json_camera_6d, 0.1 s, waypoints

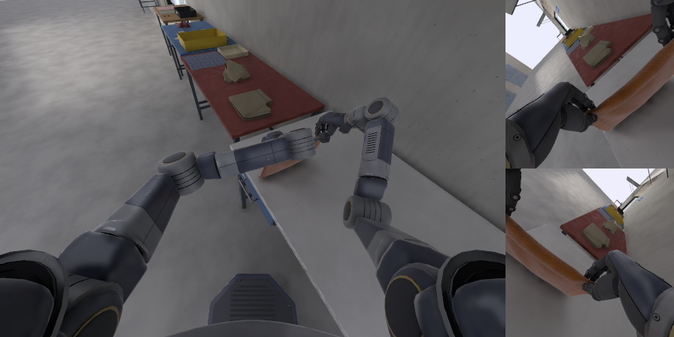R 284 -137 707, -9 50 86, -56 -74 38, 2, tips 15 38 124, 22 55 126, 5 56 125, -12 50 122, -27 52 109. L 87 -58 644, -5 49 87, 28 84 -45, 3, tips 16 -39 124, 22 -56 127, 3 -57 126, -13 -49 121, -27 -51 109. Base. Head 0 52. Camera 1483, 0 -62 -79
{"right": {"position": [0.284, -0.137, 0.707], "rotation": [-0.827, 0.447, -0.342, -0.556, -0.742, 0.375], "gripper": 0.002, "thumb": [0.015, 0.038, 0.124], "index": [0.022, 0.055, 0.126], "middle": [0.005, 0.056, 0.125], "ring": [-0.012, 0.050, 0.122], "little": [-0.027, 0.052, 0.109]}, "left": {"position": [0.087, -0.058, 0.644], "rotation": [0.958, -0.226, 0.177, 0.284, 0.844, -0.455], "gripper": 0.003, "thumb": [0.016, -0.039, 0.124], "index": [0.022, -0.056, 0.127], "middle": [0.003, -0.057, 0.126], "ring": [-0.013, -0.049, 0.121], "little": [-0.027, -0.051, 0.109]}, "base": [0.000, 0.000, 0.000], "head": [0.000, 0.900]}

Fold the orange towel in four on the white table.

{"right": {"position": [0.287, -0.118, 0.701], "rotation": [-0.825, 0.444, -0.348, -0.560, -0.723, 0.404], "gripper": 0.000, "thumb": [0.021, 0.079, 0.100], "index": [0.019, 0.032, 0.114], "middle": [0.005, 0.045, 0.120], "ring": [-0.012, 0.049, 0.121], "little": [-0.027, 0.052, 0.109]}, "left": {"position": [0.091, -0.040, 0.638], "rotation": [0.938, -0.273, 0.213, 0.343, 0.816, -0.466], "gripper": 0.000, "thumb": [0.021, -0.079, 0.101], "index": [0.019, -0.031, 0.114], "middle": [0.004, -0.045, 0.120], "ring": [-0.013, -0.049, 0.121], "little": [-0.027, -0.051, 0.109]}, "base": [0.000, 0.000, 0.000], "head": [-0.002, 0.900]}
